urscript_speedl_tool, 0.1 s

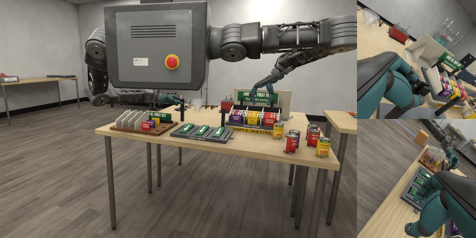R 407 195 1146, 0 100 0, -94 0 35, 49, tips 15 15 124, 21 79 126, 4 79 125, -13 79 122. L 23 257 1482, 88 31 -35, -36 -2 -93, 11, tips 15 -33 125, 24 -58 126, 7 -59 125, -10 -42 56. Base. Camera 431, 0 24 97, 100 0 0

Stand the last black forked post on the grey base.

speedl(in_tool([0.000, 0.000, 0.000, 0.00, 0.00, 0.00]), a=5) # right
rq_move(126) # right
set_thumb([0.000, 0.000, 0.000]) # right
set_index([0.000, 0.000, 0.000]) # right
set_middle([0.000, 0.000, 0.000]) # right
set_ring([0.000, 0.000, 0.000]) # right
speedl(in_tool([0.015, -0.086, 0.139, -0.01, 0.00, -0.08]), a=5) # left
rq_move(255) # left
set_thumb([0.000, 0.000, 0.000]) # left
set_index([0.000, 0.000, 0.000]) # left
set_middle([0.000, 0.000, 0.000]) # left
set_ring([0.000, 0.000, 0.000]) # left
set_base([0.000, 0.000, 0.00])
